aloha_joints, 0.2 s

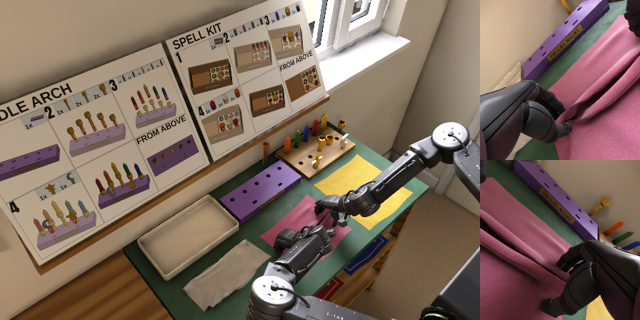R joints 96 32 -120 111 42 -63 99, 522 -87 12, 1 0 -100, 100 1 1, 53, tips 13 7 104, 18 72 105, 4 72 105, -11 72 103, -23 74 92. L joints 92 34 -115 112 41 -65 96, 520 91 12, 1 0 -100, -100 0 -1, 10, tips 13 -30 104, 18 -51 105, 3 -53 105, -11 -47 102, -23 -49 92. Torso joints 646. Base. Camera 118 633 1091, 53 -45 -72, -65 -76 0
[1.610, 0.596, -2.010, 1.952, 0.719, -1.140, 1.677, 0.12, 0.013, -0.030, 0.104, 0.018, -0.051, 0.105, 0.003, -0.053, 0.105, -0.011, -0.047, 0.102, -0.023, -0.049, 0.092, 1.677, 0.552, -2.092, 1.942, 0.737, -1.092, 1.736, 0.65, 0.013, 0.007, 0.104, 0.018, 0.072, 0.105, 0.004, 0.072, 0.105, -0.011, 0.072, 0.103, -0.023, 0.074, 0.092, 0.646, 0.000, 0.000, 0.000]

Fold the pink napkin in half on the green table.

[1.605, 0.594, -2.013, 1.949, 0.719, -1.137, 1.676, 0.18, 0.013, -0.026, 0.105, 0.018, -0.053, 0.106, 0.003, -0.053, 0.106, -0.011, -0.053, 0.102, -0.023, -0.055, 0.092, 1.673, 0.552, -2.094, 1.938, 0.735, -1.090, 1.736, 0.64, 0.013, 0.008, 0.105, 0.017, 0.072, 0.105, 0.003, 0.072, 0.106, -0.011, 0.072, 0.103, -0.023, 0.074, 0.092, 0.646, 0.000, 0.000, 0.000]
